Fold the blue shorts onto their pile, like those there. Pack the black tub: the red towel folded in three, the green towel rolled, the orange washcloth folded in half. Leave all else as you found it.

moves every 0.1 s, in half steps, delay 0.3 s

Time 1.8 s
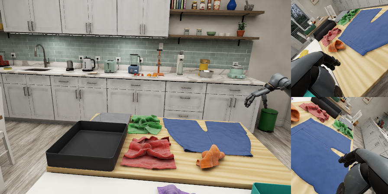C516 R698597551499600500403499523096t517487622i529606624m506607625r482607621e798596558 L701600441500600501598500478096t517513622i529394623m506393625r482393621e797597449

hold
B503500501
B510500502
B521500505
B532500508
B542500511
B550501512
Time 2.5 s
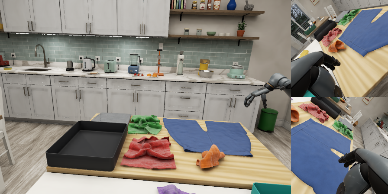C516 R694597551499600500403499523096t517487622i529606624m506607625r482607621e793596559 L698600442500600501598500479096t517513622i529394623m506393625r482393621e793597450

B556501514
B562501514
B566501514
B568501515
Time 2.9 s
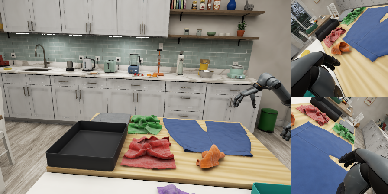C516 R671597551499600500402499519096t517487622i529606624m506607625r482607621e771596562 L679600442500600500598500482096t517513622i529394623m506393625r482393621e775597454

B568501515
B567501515
B564501515
B560501513
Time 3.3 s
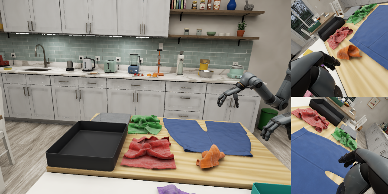C516 R640597550499600500401499515096t517487622i529606624m506607625r482607621e740596566 L653600442500600500599500486096t517513622i529394623m506393625r482393621e748597458

B554501511
B546500510
B536500508
B527500506
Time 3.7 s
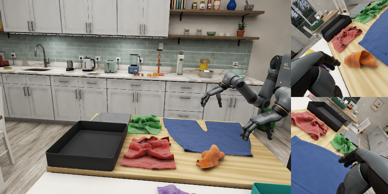C516 R613598548499600500401499510096t517487622i529606624m506607625r482607621e711596568 L629601440500600501600500491096t517513622i529394623m506393625r482393621e724597460

B516500505
B507500502
hold
hold
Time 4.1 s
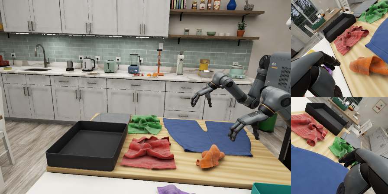C516 R599598547499600500400499509096t517487622i529606623m506607625r482607621e698596569 L618601439501600501600500492096t517513622i529394623m506393625r482393621e713597461

hold
hold
hold
R500494500 L500494500
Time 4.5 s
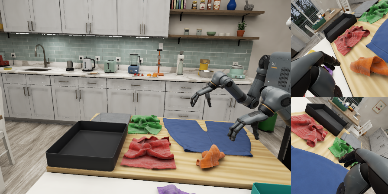C516 R600597547499600500400499509096t517487622i529606623m506607625r482607621e697596569 L619600439500600501600500493096t517513622i529394623m506393625r482393621e713597461

R502480501e500482500 L502480501e500482500
R500464500e500464500 L500464500e500464500
R500452500e498454499 L500452500e498456499
R501448498e496456500 L500450500e495458497
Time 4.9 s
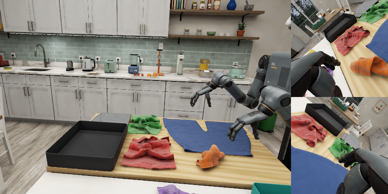C516 R600596547499600500400499509096t517487622i529606623m506607625r482607621e697595569 L619599439500600501600500493096t517513622i529394623m506393625r482393621e712596461

R500452500e496458500 L500452500e497458498
R500458500e500458500 L500456500e498458499
R500464500e503458499 L500464500e503458502
R500476500e508464502 L500476500e509460505
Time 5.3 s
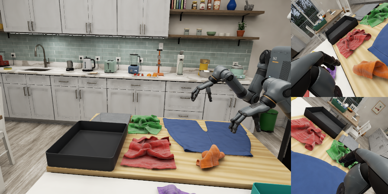C516 R600585547499600500400499509096t517487622i529606623m506607625r482607621e696585568 L619588439500600501600500492096t517513622i529394623m506393625r482393621e711586461

hold
hold
hold
hold
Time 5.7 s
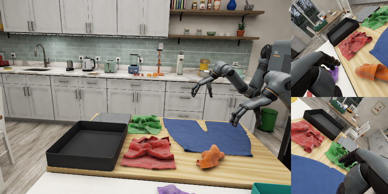C516 R600580547499600500400499509096t517487622i529606623m506607625r482607621e698578569 L619583439500600501600500492096t517513622i529394623m506393625r482393621e713579461

hold
R520506509t500502500i500499500m500499500r500499500e517502522 L510506511t500498501i500501501m500501500r500501500e522498490
R539516521t500507502i500496501m500498500r500497500e539502548 L516516523t500493502i500504501m500502500r500504500e545496478
R558526532t500503501i500497501m500497500e562500560 L525524536t500498501i500501501e564490470
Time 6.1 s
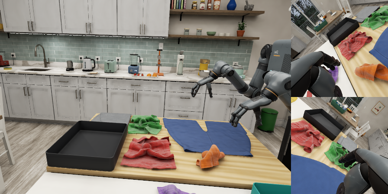C516 R599580547499600500400499509096t517487622i529606623m506607625r482607621e697578569 L618583439500600501600500492096t517513622i529394623m506393625r482393621e712579461

R568532538t500502501i500497501r500498500e581498548 L530528543t500488503i499508502m500507500r500504500e572486464
R571536537m500496500r500497500 L532532544t500499500i500503500m500504500e574480457
R569538536t500503500i500496500m500497500 L530536543t500499500m500502500r500502500e568478452
R569540536t500503500i500498500m500499500r500496500 L530538541500502500500m500501500r500503500e560474449
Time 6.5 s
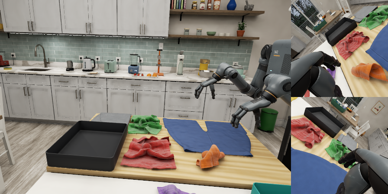C516 R610585553499600500400499509096t517491623i529602625m506604625r482604621e710578579 L623588446500600500600500493094t517507624i529398625m506396625r482397621e725577455

R569540536t500512502i500494501m500497500r500495500 L530538541t500495501i500498499m500503500r500505500e551474449
R569540536499500497500t500503500i500498500m500495500 L528538539t500498500i500496498m500502500r500502500e542472448
R569542533t500507501i500496500m500497500r500495500 L528540539t500496499i500498498m500505500r500504500e537476468
R567542532t500497499i500501499m500498500r500498500 L528540539t500498499i500497498m500505500e534480497
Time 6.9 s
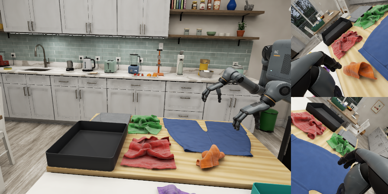C516 R625594560499600500400499508087t517496624i528598625m506601625r483599621e732575583 L629595455500600500600500492087t517505624i528404626m506400625r483401621e737572445

R567544532t500501499i500497499m500495500r500496500 L526542538t500497499i500500498m500505500r500505500e531482499
R569544533i500497500 L525542536t500496500i500500499m500501500r500503500e528482500
R567546532t500503500i499495500m500495500r500495500 L525544536t500488501m500503500r500502500e527484509
R567546532t500503500m500499500 L525544536t500497500i500496499r500502500e521488508
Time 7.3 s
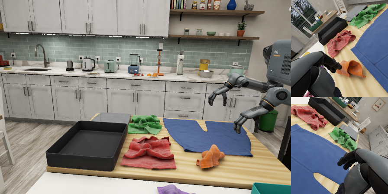C516 R640603567500600500400500508080t517499624i528595625m506597625r483595621e751566585 L635604463500600500600500492079t517500623i528405627m506405625r483405621e745567441

R568546530t500511500i499493500m500497500r500496500 L526544534t500498500i500502499m500505500r500505500e518488501
R566546529t500504500i500497500m500495500r500497500 L525546533i499507499m500505500
R564548528t500508500i500495500m500496500r500496500 L525546533t500493500i500502500m500502500r500502500e514490504
R564550528t499500500i500498500r500498500 L525546533t500499500i500499500m500502500r500502500e510494503
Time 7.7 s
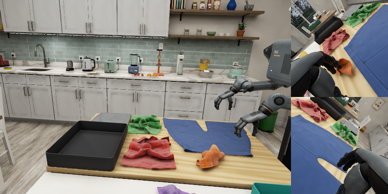C516 R654613574500600500400500508070t517505624i527589625m506592625r484590621e767554585 L641613471500600500600500492071t517494624i528405625m506409625r483409621e749564442

R566548529t500502500i500496500m500495500r500496500 L523548532t500497500i500504500m500505500r500505500e505496499
R565548527i500498500 L523548532i499508500e505496503
R565550527t500503500i500498500m500499500r500496500 L522548529t500494500i500501500m500501500r500502500e502498501
R564552526t501514499i499492500m500498500 L522550529t501482498i500505500m500504499r500502500e499502497
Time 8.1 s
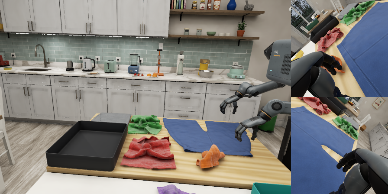C516 R668623580500600500400500508060t517509624i527585625m506588625r484586621e776544582 L646623478500600500600500492064t517491624i528409625m506413625r484413621e752563443

R562552525t500503500i500497500m500496500r500497500 L521552528t500498500i500503500m500504500r500504500e491506488
R557548522t500505500i500496500 L518550525i500503499e492504493
R548542517t499496500i500501500m500497500r500498500 L517544519t499506501i500504500e497504505
R537534512 L513534514t500498500i500501500e497504505
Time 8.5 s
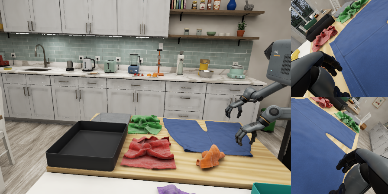C516 R680633585500600500400500508049t517517623i527579625m506584625r484582621e780539580 L651633484500600500600500492049t518481623i527415625m506417624r484416621e752563443

R524524510m500499500 L508524510t500492499i500503500m500502500e495504497
R513512505 L503510506t500501500m500501500e494502494
Rt500499500
hold
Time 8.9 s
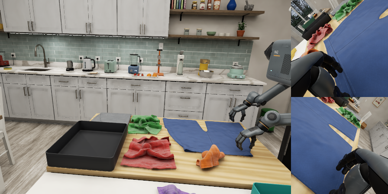C516 R690642589500600500400500508049t517514623i526579625m506581625r484580621e781536578 L654642488500600500600500492047t517483624i527418625m506420625r484419621e750564443

hold
R497504501 L501504498499500502500
R497508501500502500500 L498510499
R497512498 L498516499
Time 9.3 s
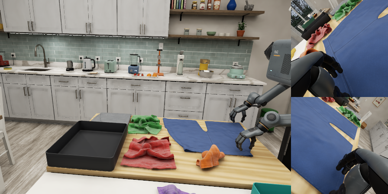C516 R691642589500600500400500508050t517514623i527579625m506580625r484580621e781536578 L654642488500600500600500492050t517486624i527420625m506421625r484419621e750564442

R497514498 L498516499
R497514498 L500516500500502500500
R497512498 L500512500
R497508498 L500510500
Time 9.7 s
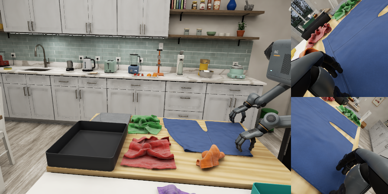C516 R690644589500600500400500509050t517514623i527579625m506580625r484580621e780539577 L654645488500600500600500492050t517486624i527420625m506421625r484419621e749565443

R498506499 L500508500
hold
hold
hold
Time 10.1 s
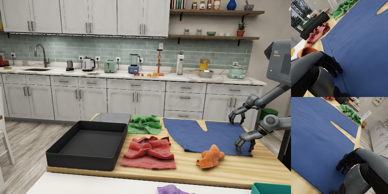C516 R689647589500600500400500509050t517514623i527579625m506580625r484580621e780540576 L654647488500600500600500491050t517486624i527420625m506421625r484419621e748565443

R500502500 L500500500
R500504500 L500504500
R500504500 L500506500
R500504500 L500506500
R500506500 L500506500
R500506500 L500506500
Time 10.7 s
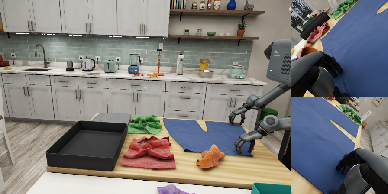C516 R689647589500600500400500509050t517514623i527579625m506580625r484580621e779541576 L654648488500600500600500491050t517486624i527420625m506421625r484419621e748566443

R500506500 L500506500m500499500
R500506500 L500508500
Ri500501500
L500506500
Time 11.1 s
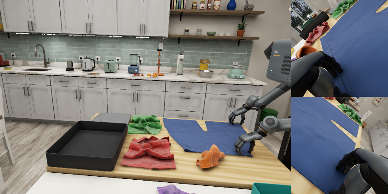C516 R689648589500600500400500509050t517514623i526579625m506580624r484580621e779542576 L654649488500600500600500491050t517486624i527420625m506421624r484419621e748566444

hold
Lm500498501
R500506500i500502500
Lt500500499
Rm500501501 Lm500497501
hold
Ri500503500
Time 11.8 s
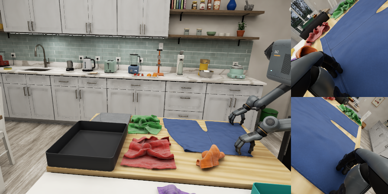C516 R689648589499600500400499509049t517514623i526579624m506579624r484580621e779542576 L654649488499600500600501491050t517487623i527420625m506421624r484419621e748566444

Ri500503501 L500504500500500500500t500499500
R502506501500500500500 L500506500499500502500t500499501
R503506499501500503500m500502501 L500506500501500503500m500497501
R503506499501500503500 L500506500501500503500m500496501
R500504500499500502500t500503500i500499500m500499500r500495500 L500506500501500503500t500497500i500502500m500501500r500505500
R497506501t501508499i500495499m500497499r501494500 L498506499t501491499i500505500m500503499r501507500
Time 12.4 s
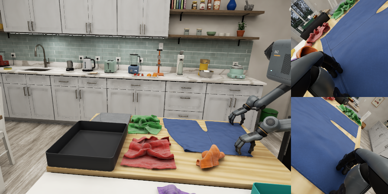C516 R689648589498600500400498509050t517514623i527580625m506580625r484580621e779542574 L654649488498600500600502491050t517487623i527420625m506421625r484419621e749565444

Rt501517498i499490499m500495499 Lt502481498i499510499m500506499
R497504501t502527494i499485497m500492498r500497500 L497506498t503471494i499515497m500509498
R497504501t503528493i499483497m500490499r500496500 Lt503472492i499516496m500511498r500504500
R499504502t501515496m500492499r501494500 L497504501t501485496i499511498m500510499r501506500
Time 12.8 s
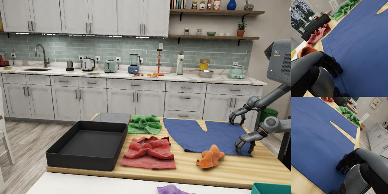C516 R689648589496600500400496509046t517516623i526578625m506579624r485576621e779542574 L654649488496600500600504491045t516483623i526423625m506421624r485425621e749565445

R499504502t500502501i500495500m500494500r501493500 L498502499t500497499i500504500m500506500
R499504502t499494504i500499501r501493500 L498504499t499509504i500497502m500500501r500501500
Rt499493503i500501501m500498501r500496500 L498504499t498516504i501493502m500497501r500498500
R499504502t499490503i500505501m500501501r500501500 L498504499t498517504i501491502r500497500
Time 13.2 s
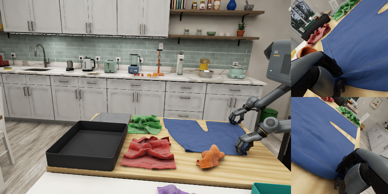C516 R688649589496600500400496509007t519543617i525563622m506569623r485571621e779542574 L653649489496600500600504491007t519457618i525437622m506431623r485429621e749566445

R499506502t499488502i501507501r500504500 L497506498t499513503i501493502m500498502r500499500
Rt499489502i501507502m500502501 Lt499510503i500495502r500501500
R499506502i500505502m500500502r500501500 L498506499t500503502i500497501m500499501r500504500
R499506502t499493502 Lt500495499i500503499m500501499r501506500
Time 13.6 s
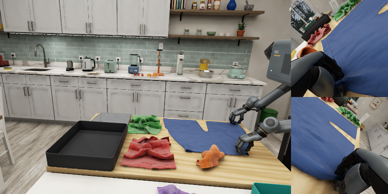C516 R688649589496600500400496509015t517534622i525563623m506567623r486566621e779543575 L653649489496600501599504491023t517471622i525433624m506430624r485429621e748566445

R499506502t500498501i500503501m500501501r500496500 L498508499t501485497i499509498m500504499
R499506502t501507499i500498500m500499500r501494500 Lt502478493i499513497m500507498r500503500
Rt501517496i499492498m500497499 L496504500t503474490i499515496m500508498
R497506501t503526491i499487496m500494498 Lt502481491i499512496m500507498r500503500
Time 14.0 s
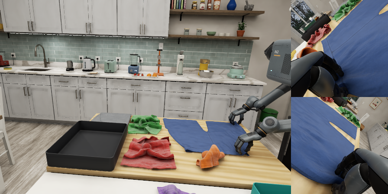C516 R687648589496600500400496509023t517528623i525566624m506567624r486568621e778543575 L652649489496600500599504491023t517471623i525432624m506431624r486434621e748566445

Rt503526489i499485495m500492497r500498500 L498504499t502483493i499512496m500507499r500503500
R500504500t502517492m500493498r500497500 L498504499t502484493r500503500
R499504502t503517492i499487496 L498504499t502481491i499514495m500507498r500503500
Rt503517492m500494499r500498500 L497506498r500503500
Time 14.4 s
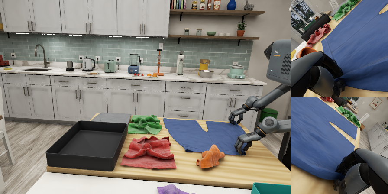C516 R687649589496600500400496509002t518543619i525559623m506563623r486562621e778543575 L652649489496600500599504491003t518457619i525439623m506436623r486437621e747566445

R499506502t503519491i499486495m500493498r500498500 Lt502480491i499515495m500508498
R497506501i499485495r500498500 L496506500t503480490
Rt504520490i499485494m500493497r500498500 Lt503479490i499516494m500508497
R497506501t504521490m500493498r500498500 L496506500i499517494m500508497r500501500
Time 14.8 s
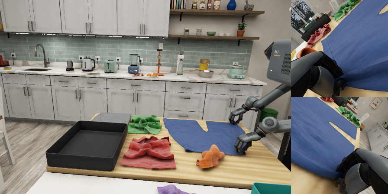C516 R687649589496600500400496509000t517544619i525559623m506561623r486560621e778544575 L651649489496600501599504491003t518457620i525439623m506437623r486440621e747567445

R496506502i499485494m500493498r500498500
L496504500t502478489r500501500
R496506502m500493497 Lm500508497r500501500
R497504501i499484494r500499500
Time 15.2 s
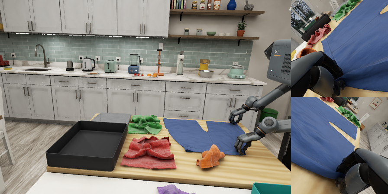C516 R686649589496600500400496509000t516544620i525558623m506560623r487557621e778544575 L651649489496600501599504491002t518457620i525439624m506438624r486441621e747567445

Li499517493r500501500
Rt504522489 L497506498t503477489
R499506502m500492497
L498504499m500509497
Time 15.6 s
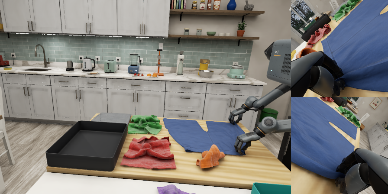C516 R686648589496600500400496509000t516544620i525558624m506559623r487556621e778544575 L650649489496600501599504491002t518457620i525439624m506438624r486442621e746567445

Ri499484493r500499500
hold
Lr500501500
hold
Li499518493
R496496502501500498500 L497500498
R492482502 L494490499499498497500e492504486
R485466503500500496500 L491478499498498496500e489504480
R480450502501500494500i499483493 L488466500499500495500
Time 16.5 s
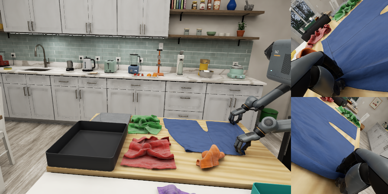C516 R686648589496600500400496509000t516544620i525558624m506559623r487555621e778544576 L650649489496600501599504491002t518457621i525439624m506438624r487443621e746567445

R478444501500500496500 L490462501t503477488m500509496
R476444502499500497500 L487464502500500496500
R471448502499500497500t505523489m500492497 L485466503
R468450502 L480468502
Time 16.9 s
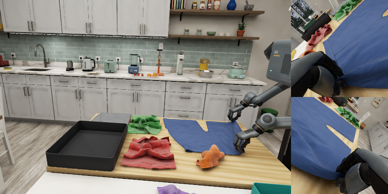C516 R682639589499600501400499509000t516544620i525558624m506559623r487555621e779540580 L648643489499600500600501491002t518457621i525439624m506439624r487443621e745568441

R466450503r500499500 L480470502
R461450503m500491496 L478472501
R459452504t505523488i498482492 L478472501
R458454505 L476474502
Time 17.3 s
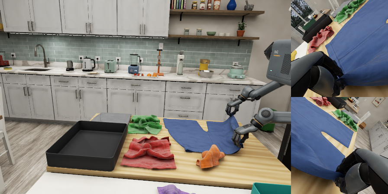C516 R676628590501600500400501509000t516545621i525559624m506559624r487555621e778538586 L644636489500600500600500492002t518457621i525439624m506439624r487443621e743569441

R456456504 L473476503e474512494
R454458503 L471476502e468514488
R451462504 L472478500e472512493
R451464504 L472482500e474512501
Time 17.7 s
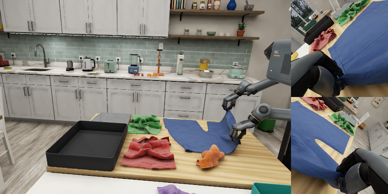C516 R668619591501600500400501509000t516545621i525559624m506559624r487554621e776538591 L640631490500600500600500491002t518457621i525439624m506439624r487443621e740570442

R450466503 L471482502
R449468505 L470482503
R446470505 L468482502
R444472504 L468484502
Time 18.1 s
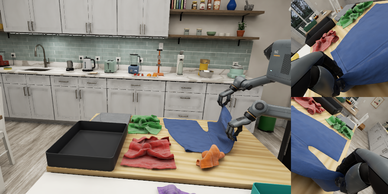C516 R658610591501600500400501509000t516545621i525559624m506559624r487554621e770542598 L634627490500600500600500491002t518457621i525439624m506439624r487443621e734573440

R444474504 L468486502e466510499
R441474505 L467486501e458510492
R441478505 L467488501e456510488
R440484504 L467490501e457508491
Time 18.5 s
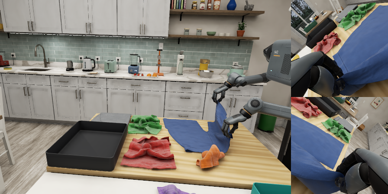C516 R645603592501600500400501509000t516545621i525559624m506559624r487554621e757549606 L626623491500600500600500491002t518457621i525439624m506439624r487443621e726576442

R440490504 L467492501e460506497
R440494507 L467496501
R441498505 L467498501
R441500505 L466500503
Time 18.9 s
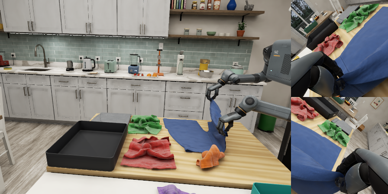C516 R632600593501600500400501509000t516545621i525559624m506559624r487554621e744554612 L619620492500600500600500491002t518457621i525439624m506439624r487443621e718578440

R441502505 L464500502
R440504504 L464502502
R441506505 L467502501
R449508505 L471502502e466500494
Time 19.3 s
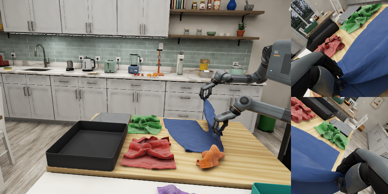C516 R621600595501600500400501509000t516545621i525559624m506559624r487554621e734557613 L613621492500600500600500491002t518457621i525439624m506439624r487443621e713579441

R460510502 L477504500e469498489
R471506502 L484504500497498501500e480500495
R483504502 L491502499
L497500501500500500500
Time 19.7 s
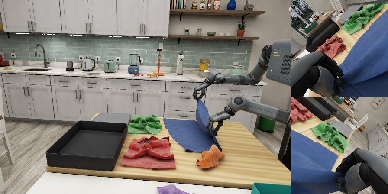C516 R609601596501600500400501509000t516545621i525559624m506559624r487554621e722560614 L606621493500600500600500491002t518457621i525439624m506439624r487443621e706579442

hold
hold
R500498500
hold
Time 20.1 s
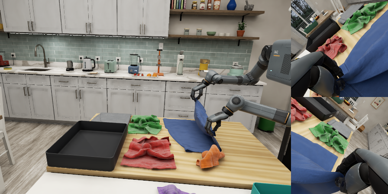C516 R605602596501600500400501509000t516545621i525559624m506559624r487554621e718561613 L604622493501600499600499492002t518457621i525439624m506439624r487443621e703579441

hold
hold
hold
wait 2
L500498500
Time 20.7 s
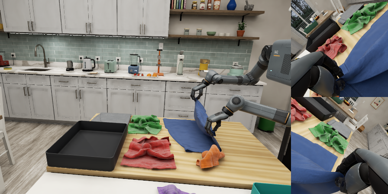C516 R605602596500600500400500509000t516545621i525559624m506559624r487554621e718561613 L604622493500600499600499492002t518457621i525439624m506439624r487443621e703579441

R500498500e499502506 Le500508500
Re498508508 Le500516500
Re496516507 Le498522499
Re496520507 Le496528500
Re495524509 Le496532500
Re492528509 Le495536501
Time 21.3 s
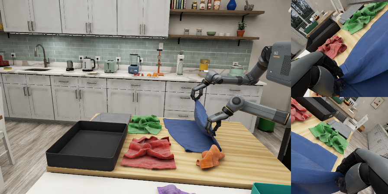C516 R605602596500600500400500509000t516545621i525559624m506559624r487554621e717562615 L604622493500600499600500492002t518457621i525439624m506439624r487443621e702582441

Re492530509 Le494540503
R500498500e489532510 Le492542502
Re489532510 Le491542504
Re489532510 Le491542504
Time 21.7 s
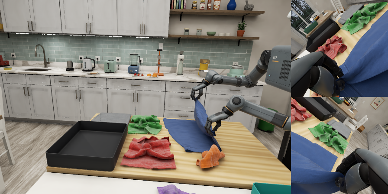C516 R605602596500600500400500509000t516545621i525559624m506559624r487554621e716568616 L604622493500600499600500492002t518457621i525439624m506439624r487443621e701589442

Re488532509 L500498500e488542505
Re488532509 Le488542505
R500500500e488530509 Le488540505
Re487528506 Le488536505
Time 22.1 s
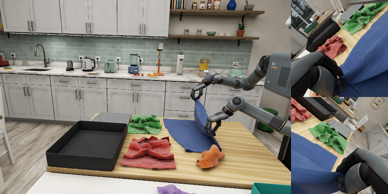C516 R605602596500600500400500509000t516545621i525559624m506559624r487554621e714575618 L604622493500600499600500492002t518457621i525439624m506439624r487443621e699599443

Re488524505 Le489530503
R498500499e491518504 L502500501e491524504
Re494514503 Le494518503
L501502498
